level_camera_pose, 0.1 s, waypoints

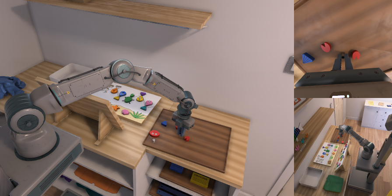R 204 833 814, 1 100 -1, 71 -1 -71, 11. Base. Camera 861, 1 59 80, 100 -2 0
R551708453501600499571499429011 B500500500

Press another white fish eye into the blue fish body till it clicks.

R551704454501600499571499430000
